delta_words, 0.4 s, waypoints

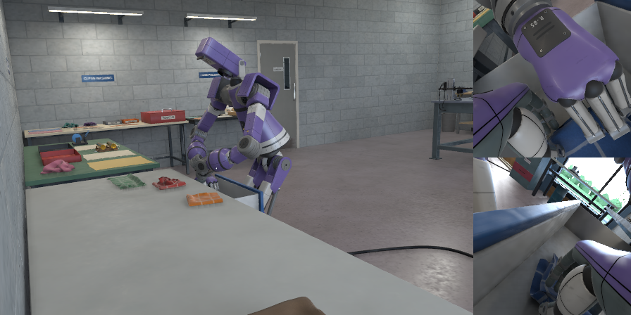R -156 597 2097, 8 99 -10, 62 -13 -77, 23, tips 15 28 125, 21 66 126, 4 66 125, -12 66 122. L -222 597 2043, 7 99 -10, 62 -12 -77, 23, tips 15 -28 124, 21 -66 125, 4 -66 125, -13 -66 121. Base. Camera 1257, -1 18 98, 100 5 0

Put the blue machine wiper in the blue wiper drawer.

R left 17 up 28 away 18 tipaway 4 tipleft 3 close 1t500500500i500501500m500500500r500501500 L left 17 up 28 away 18 tipaway 4 tipleft 3 open 1t500501500i500499500m500499499r500499500 B500500500
